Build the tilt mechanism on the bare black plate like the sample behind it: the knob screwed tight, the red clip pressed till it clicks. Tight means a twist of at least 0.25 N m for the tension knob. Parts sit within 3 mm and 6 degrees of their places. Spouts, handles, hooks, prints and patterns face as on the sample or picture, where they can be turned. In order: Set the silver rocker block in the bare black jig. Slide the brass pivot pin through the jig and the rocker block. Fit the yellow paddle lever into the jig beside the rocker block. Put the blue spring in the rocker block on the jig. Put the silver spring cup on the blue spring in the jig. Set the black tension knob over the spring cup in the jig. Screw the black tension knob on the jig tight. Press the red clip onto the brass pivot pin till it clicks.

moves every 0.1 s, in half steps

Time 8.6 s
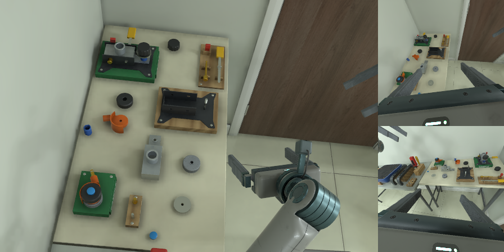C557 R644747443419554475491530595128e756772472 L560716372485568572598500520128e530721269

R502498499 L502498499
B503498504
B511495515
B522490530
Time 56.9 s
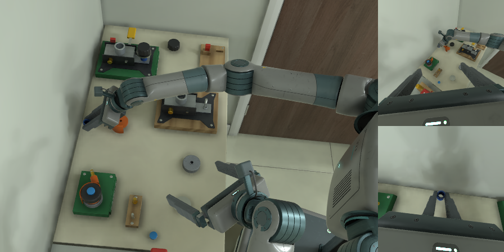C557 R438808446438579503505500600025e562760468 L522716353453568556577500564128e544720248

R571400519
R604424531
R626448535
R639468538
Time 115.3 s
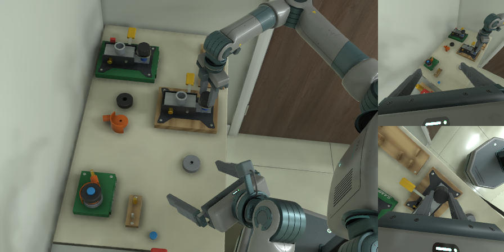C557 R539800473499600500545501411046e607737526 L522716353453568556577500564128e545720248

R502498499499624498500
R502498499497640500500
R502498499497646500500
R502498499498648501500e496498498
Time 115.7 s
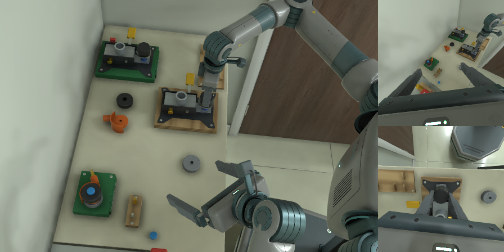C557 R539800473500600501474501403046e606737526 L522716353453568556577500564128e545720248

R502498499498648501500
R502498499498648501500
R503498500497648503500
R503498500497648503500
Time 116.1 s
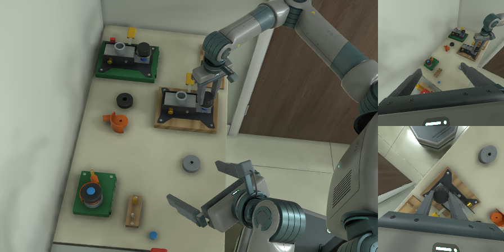C557 R539800473500600501411501454046e606737526 L522716353453568556577500564128e544721248

R503498500498648504500e504502502
R503498500498650504500
R503498500498650504500
R503498500500648503500e501498502
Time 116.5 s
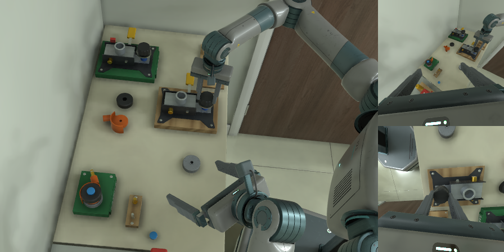C557 R539800473501600500407501536046e606737526 L522716353453568556577500564128e545720248

R503498500500648503500
R503498500500648503500
R503498500501648504500
R503498500501648504500
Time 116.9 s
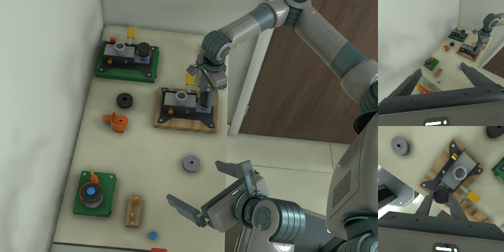C557 R539800473501600500463501593046e606737526 L522716353453568556577500564128e544721248

R503498500503648503500
R503498500501648502500e500500500
R504498499501648502500
R504498499501648502500
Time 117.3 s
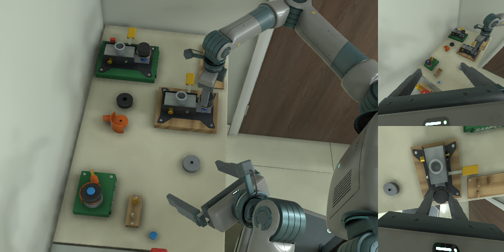C557 R539800473500600499544500590046e606738526 L522716353453568556577500564128e545720248

R504498499501648502500
R504498499501648502500e495498497
R504498499500648500500
R504498499500648500500
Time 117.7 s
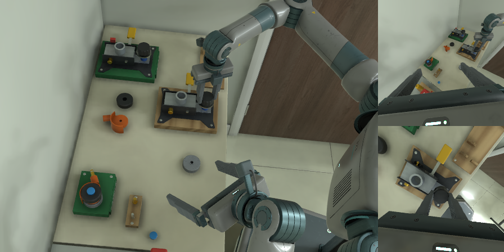C557 R539800473500600500596500528046e607738526 L522716353453568556577500564128e545720248

R503498497500640500500
R503498497500626500500
R502498499500588500500
hold
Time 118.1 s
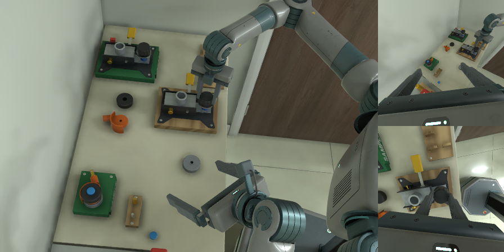C557 R539800473500600500591500458046e606738526 L522716353453568556577500564128e545720248

R502498499500520500500
hold
hold
hold
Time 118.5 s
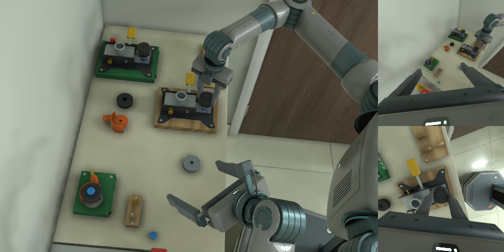C557 R539800473500600500587500450046e606738526 L522716353453568556577500564128e545720248

hold
R502498499500500500512
hold
hold
R503498500
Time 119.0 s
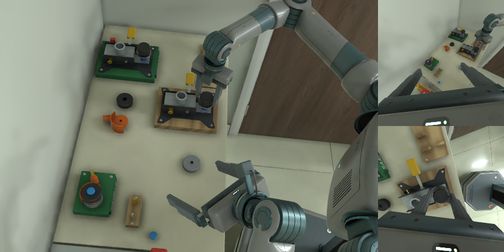C557 R539800473500600500587500450058e606738526 L522716353453568556577500564128e545721248

R503498500500476500500e500496500
R503498500500432500500
R503500500500390500500
R503500500501366502500
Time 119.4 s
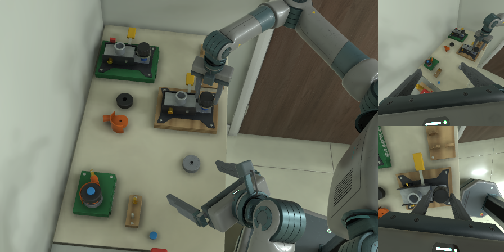C557 R539800473500600500597500478058e606738526 L522716353453568556577500564128e545720248

R503500500501358502500
R503498500501356502500e496494498
R503498500502354499500
R502498499502354499500
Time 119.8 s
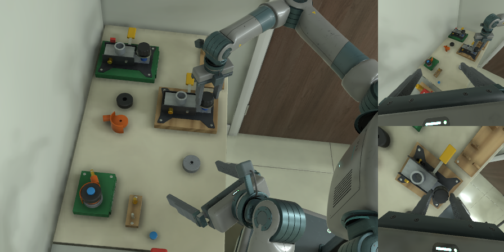C557 R540800473499600500584500555058e607738526 L522716353453568556577500564128e544721248

R500496500502354499500
R503498500500354500500
R503498500500354500500e500496500
R503498500500354500500
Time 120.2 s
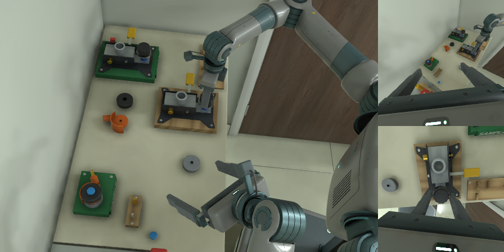C557 R539800473500600500517500599058e606738526 L522716353453568556577500564128e544721248

R503498500500354500500
R502500499500354500500
R500500500500354500500
R501498502500354500500
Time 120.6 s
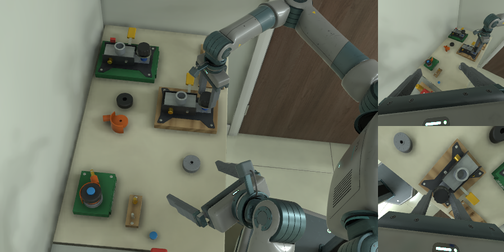C557 R539800473500600500439500579058e606738526 L522716353453568556577500564128e544721248

R503498500500354500500e500500500
R503498500501354502500
R502498499501354502500
R503498500503354500500
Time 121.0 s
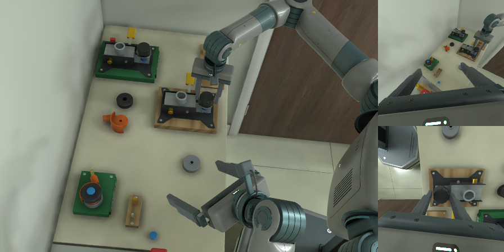C557 R540800473499600500400499509058e607738526 L522716353453568556577500564128e545720248

R501498502502354499500
R500498500502354499500e496496498
R502498499500354500500
R502498499500354500500
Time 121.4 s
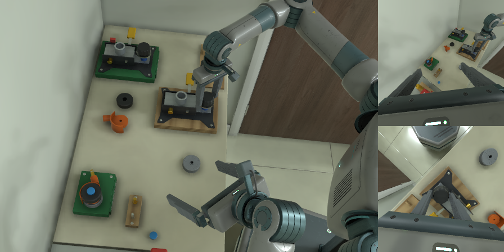C557 R539800473500600500425500433058e606737526 L522716353453568556577500564128e545720248

R503498500500354500500
R503498500502354499500
R503498500503354500500e496494498
R502498499503354500500
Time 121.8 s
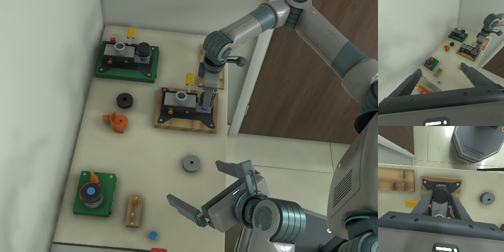C557 R539800473500600500498500400058e606737526 L522716353453568556577500564128e545720248

R502498499500378500500
R503498500500422500500
hold
hold
